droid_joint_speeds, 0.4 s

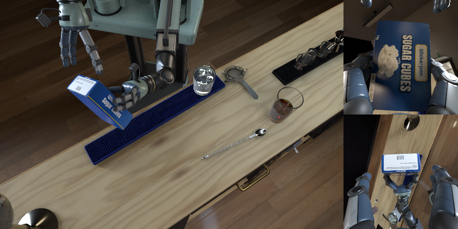R joints -23 128 265 -4 -93 139, 684 79 357, 56 16 -81, -34 -85 -41, 126, tips 0 -75 146, 12 74 147, -12 74 147. L joints 9 91 68 124 -48 -50, 715 122 246, 74 -51 43, -34 -85 -41, 106, tips 0 64 145, 12 -59 147, -12 -60 147. Torso joints 671. Camera 1044 407 871, -46 -12 -88, -23 97 -1

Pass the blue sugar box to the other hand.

[0.05, -0.08, 0.014, 0.08, 0.04, -0.02, 0.00, 0.000, 0.000, 0.000, 0.000, 0.000, 0.000, 0.000, 0.000, 0.000, 0.00, 0.00, 0.000, 0.00, 0.00, 0.00, 0.27, 0.000, 0.000, 0.000, 0.000, 0.000, 0.000, 0.000, 0.000, 0.000, 0.000]
